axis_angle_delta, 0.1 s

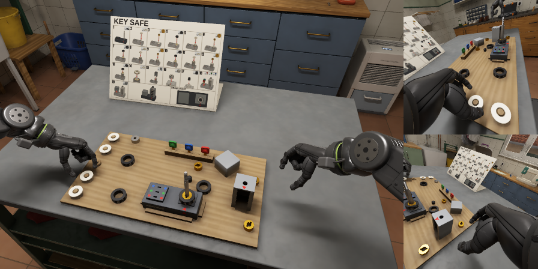R 508 -267 142, -17 37 -91, 91 42 0, 30, tips 13 10 105, 13 69 105, 6 36 62, -8 34 56, -18 33 50. L 474 263 50, -32 -32 -89, -71 71 0, 30, tips 13 -10 104, 13 -68 105, 6 -36 62, -8 -33 56, -18 -33 50. Base. Camera 82 -174 638, 70 18 -69, 24 -97 -1

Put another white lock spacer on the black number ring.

right position: 0.0 0.0 0.0; gripper: 2.9; thumb: 0.0 0.0 0.0; index: 0.0 0.0 0.0; middle: 0.0 0.0 0.0; ring: 0.0 0.0 0.0; little: 0.0 0.1 -0.1
left position: 0.0 -0.1 -0.9; gripper: 2.9; thumb: 0.0 0.0 0.0; index: 0.0 0.0 0.0; middle: 0.0 0.0 -0.1; ring: 0.0 0.0 0.0; little: 0.0 0.0 0.0
base: 0.0 0.0 0.0
